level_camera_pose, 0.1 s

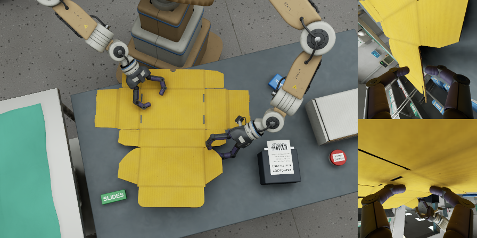R -83 1274 383, 53 63 -57, 73 0 68, 46, tips 0 -31 130, 0 32 131. L 109 1209 182, -78 52 -35, 62 69 -37, 30, tips 0 24 130, 0 -23 131. Base. Camera 1280, 0 97 24, 100 0 0
R479819346553563443573500568046t500500500i500500500 L527802295422552465562569463030t500500500i500500500 B500500500

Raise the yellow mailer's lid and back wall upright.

R479821346552564444573500569054t500498502i500507503 L527803295422551465562570464024t500495500i500505500
